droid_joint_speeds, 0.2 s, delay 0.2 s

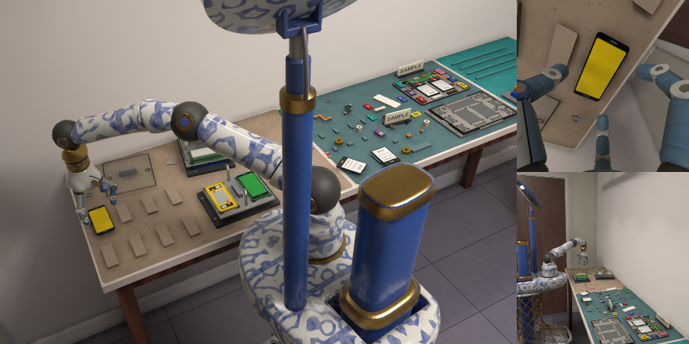R joints -27 66 36 46 -34 76 -26, 540 409 68, -1 -1 -100, 18 98 -1, 91, tips 0 -54 147, 46 27 147, -47 27 147. Torso joints 550. Base. Camera -598 571 1046, 65 -41 -64, -56 -83 -4

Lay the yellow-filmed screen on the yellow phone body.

[-0.01, 0.01, -0.01, 0.02, -0.02, -0.04, -0.03, 0.35, 0.000, 0.000, 0.000, 0.000, 0.000, 0.000, 0.000, 0.000, 0.000, 0.000, 0.000, 0.000, 0.00]
